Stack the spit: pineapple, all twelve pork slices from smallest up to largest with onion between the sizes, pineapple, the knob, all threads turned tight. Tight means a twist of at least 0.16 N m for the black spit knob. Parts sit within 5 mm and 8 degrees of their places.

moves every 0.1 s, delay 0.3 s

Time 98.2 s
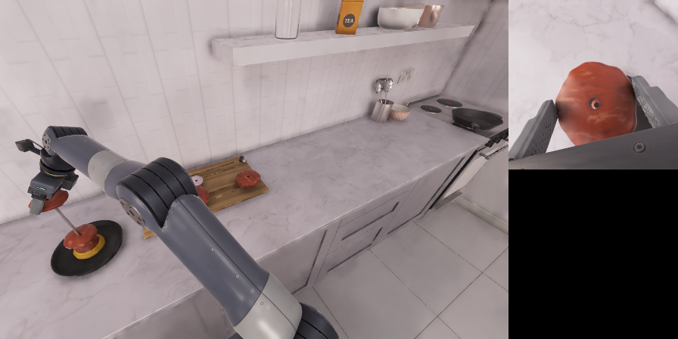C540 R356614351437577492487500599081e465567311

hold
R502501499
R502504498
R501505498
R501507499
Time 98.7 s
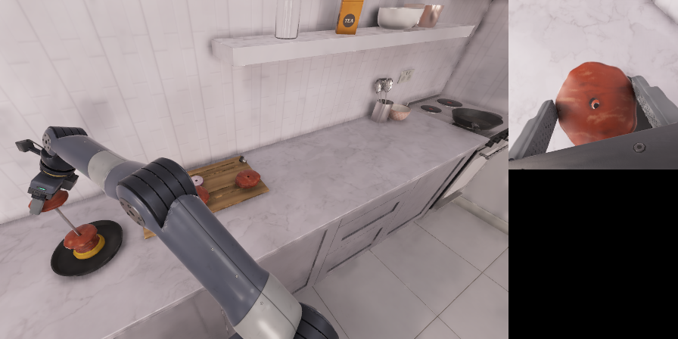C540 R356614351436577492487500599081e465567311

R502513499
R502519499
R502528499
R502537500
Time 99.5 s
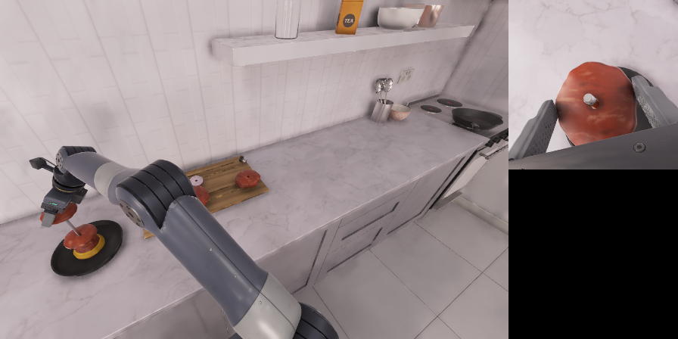C540 R355629351436577492487500599081e463569312

R502526499
R502520500
R502513500
R502508500500500500524
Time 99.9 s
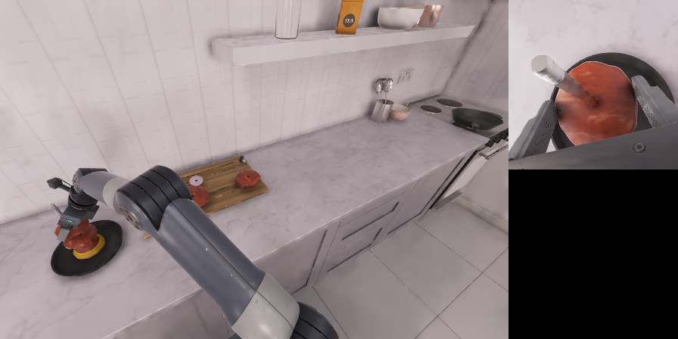C540 R356646351436577492487500599081e460573314

R501504499
hold
hold
R502498500
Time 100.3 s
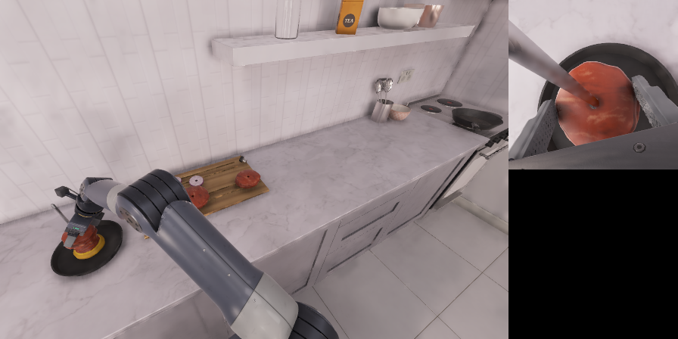C540 R356653351436577492487500599085e459576315

hold
hold
hold
R504494500
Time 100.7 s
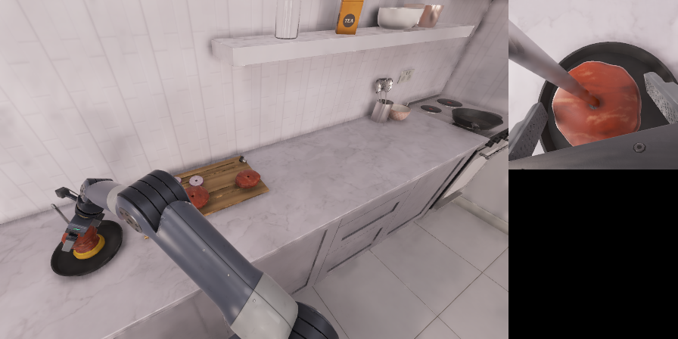C540 R356654351436577492487500599105e459576315

R507487500
R511479500501500501500
R515474502501500501503
R522470507
R529473513
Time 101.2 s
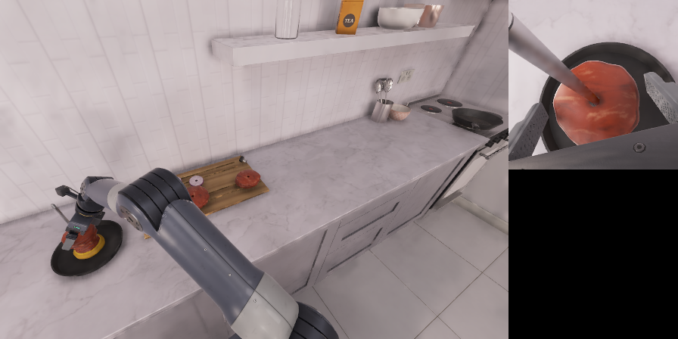C540 R357651351436577492487500599105e460574314

R539482523
R547495534
R549507540
R546515540
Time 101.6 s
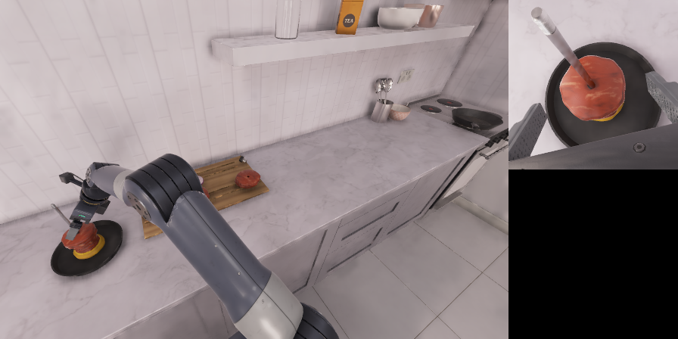C540 R366640354436576492487499599108e468565314

R544523540
R541528538
R534531533
R526532527
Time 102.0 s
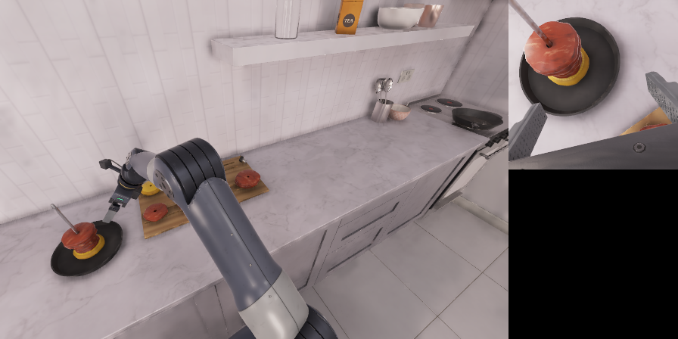C540 R385642370436576492487499599108e477562321

R514528516500501500500
R506523508
R502513502
R501503500500500500500
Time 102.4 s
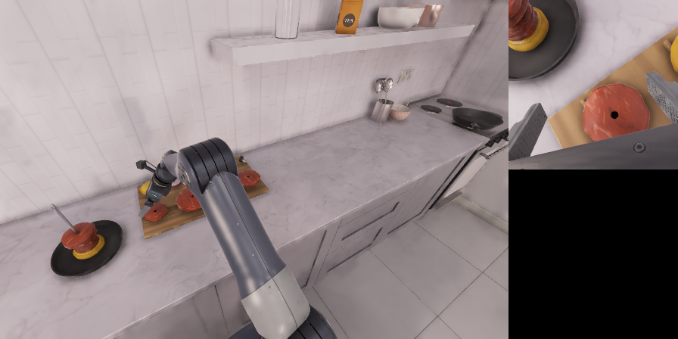C540 R400655385436576492487499599108e481569332

hold
hold
R500509500
R500518500
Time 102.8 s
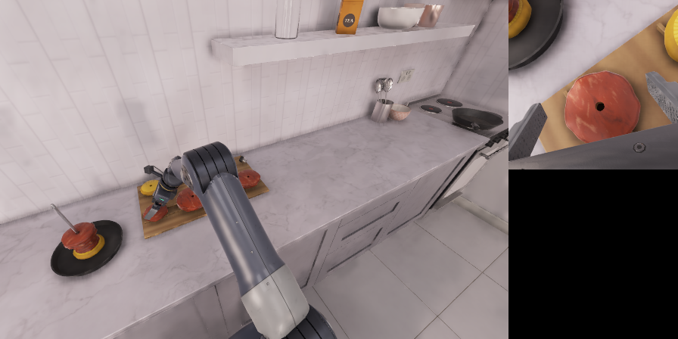C540 R401662388436576492487500599108e481573334

R500519500
R501513500
R501507499
R501503500
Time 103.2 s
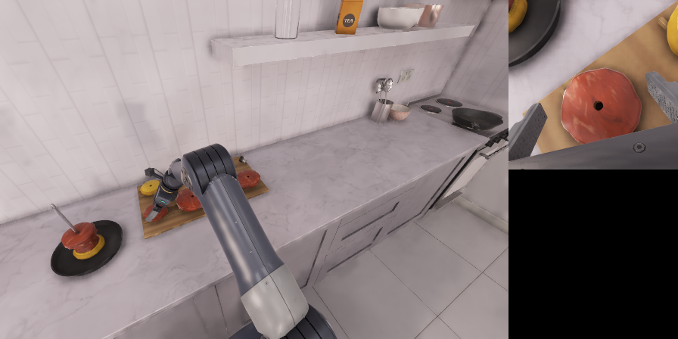C540 R401666388436576492488500599108e480575336

hold
R501500500
R501499499500500500474
hold
